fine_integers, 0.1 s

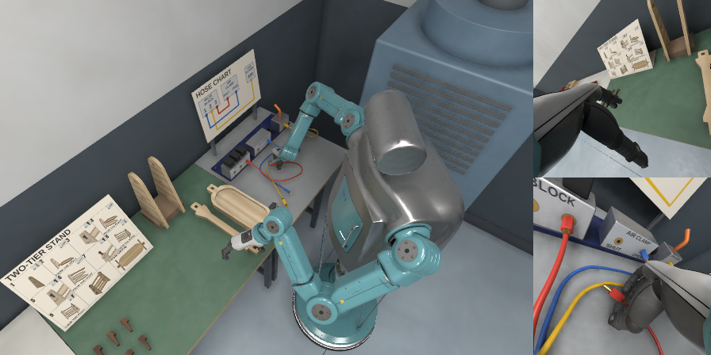R 262 -534 -1, 5 1 -100, 12 -99 0, 12, tips 17 28 106, 17 67 108, 7 43 74. L 469 62 286, 0 0 -100, -100 0 0, 96, tips 15 12 123, 21 -106 124, 4 -106 125. Base. Camera 461 561 1315, -8 -61 -79, -99 14 0
26216,-53386,-118,-31309,-1806,-746,1240,1713,2774,10640,1725,6684,10764,659,4345,7366,46873,6201,28587,-22214,22211,0,9600,1516,1196,12310,2121,-10564,12425,410,-10617,12530,0,0,0

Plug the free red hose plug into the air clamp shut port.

26234,-53392,-452,-31312,-1811,-763,1230,1709,2787,10580,1712,6681,10756,659,4303,7303,46877,6202,28580,-22214,22212,1,9600,1516,1196,12310,2121,-10564,12425,410,-10617,12530,0,2,1
